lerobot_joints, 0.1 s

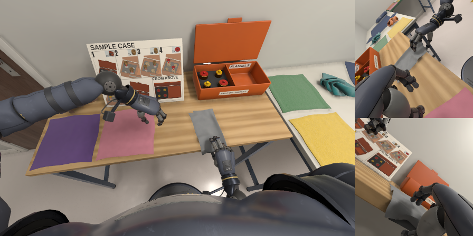R joints -47 24 -19 118 60 36 -52, 315 -201 847, 76 0 -64, 64 0 76, 60, tips 15 10 124, 24 84 125, 7 84 125, -10 41 66, -21 39 59. L joints 71 42 -85 110 97 -57 -40, 418 50 963, 0 -1 -100, 17 99 -1, 36, tips 15 -22 124, 24 -72 125, 7 -72 125, -10 -40 66, -21 -39 60. Torso joints 758. Base. Head -8 58. Camera 118 -9 1455, 52 -7 -85, -14 -99 0
{"right_j1.pos": -47.1, "right_j2.pos": 24.1, "right_j3.pos": -19.4, "right_j4.pos": 117.5, "right_j5.pos": 60.2, "right_j6.pos": 35.7, "right_j7.pos": -51.6, "right_grip.pos": 62, "right_thumb_x.pos": 14.8, "right_thumb_y.pos": 9.6, "right_thumb_z.pos": 124.2, "right_index_x.pos": 23.9, "right_index_y.pos": 84.0, "right_index_z.pos": 125.2, "right_middle_x.pos": 6.6, "right_middle_y.pos": 84.4, "right_middle_z.pos": 124.9, "right_ring_x.pos": -9.8, "right_ring_y.pos": 40.6, "right_ring_z.pos": 65.8, "right_little_x.pos": -21.4, "right_little_y.pos": 38.9, "right_little_z.pos": 59.3, "left_j1.pos": 71.2, "left_j2.pos": 41.8, "left_j3.pos": -85.1, "left_j4.pos": 109.7, "left_j5.pos": 97.2, "left_j6.pos": -56.8, "left_j7.pos": -39.5, "left_grip.pos": 37, "left_thumb_x.pos": 15.1, "left_thumb_y.pos": -21.7, "left_thumb_z.pos": 124.3, "left_index_x.pos": 23.6, "left_index_y.pos": -72.3, "left_index_z.pos": 125.0, "left_middle_x.pos": 6.6, "left_middle_y.pos": -72.1, "left_middle_z.pos": 125.2, "left_ring_x.pos": -9.7, "left_ring_y.pos": -40.0, "left_ring_z.pos": 65.8, "left_little_x.pos": -21.2, "left_little_y.pos": -38.6, "left_little_z.pos": 59.7, "t1.pos": 758.1, "forward.pos": 0.0, "left.pos": 0.0, "turn_left.pos": 0.0, "pan.pos": -7.9, "tilt.pos": 58.1}

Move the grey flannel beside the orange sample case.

{"right_j1.pos": -46.6, "right_j2.pos": 23.7, "right_j3.pos": -19.0, "right_j4.pos": 117.6, "right_j5.pos": 60.6, "right_j6.pos": 34.9, "right_j7.pos": -52.1, "right_grip.pos": 62, "right_thumb_x.pos": 14.9, "right_thumb_y.pos": 9.5, "right_thumb_z.pos": 124.2, "right_index_x.pos": 23.9, "right_index_y.pos": 84.2, "right_index_z.pos": 125.2, "right_middle_x.pos": 6.6, "right_middle_y.pos": 84.6, "right_middle_z.pos": 124.9, "right_ring_x.pos": -9.9, "right_ring_y.pos": 40.6, "right_ring_z.pos": 66.0, "right_little_x.pos": -20.8, "right_little_y.pos": 39.0, "right_little_z.pos": 59.3, "left_j1.pos": 71.2, "left_j2.pos": 41.8, "left_j3.pos": -85.1, "left_j4.pos": 109.6, "left_j5.pos": 97.2, "left_j6.pos": -56.8, "left_j7.pos": -39.5, "left_grip.pos": 37, "left_thumb_x.pos": 15.3, "left_thumb_y.pos": -21.2, "left_thumb_z.pos": 123.9, "left_index_x.pos": 23.5, "left_index_y.pos": -72.8, "left_index_z.pos": 125.6, "left_middle_x.pos": 6.7, "left_middle_y.pos": -72.8, "left_middle_z.pos": 124.4, "left_ring_x.pos": -9.8, "left_ring_y.pos": -40.0, "left_ring_z.pos": 65.8, "left_little_x.pos": -21.0, "left_little_y.pos": -38.7, "left_little_z.pos": 59.8, "t1.pos": 758.1, "forward.pos": 0.0, "left.pos": 0.0, "turn_left.pos": 0.0, "pan.pos": -7.9, "tilt.pos": 58.0}
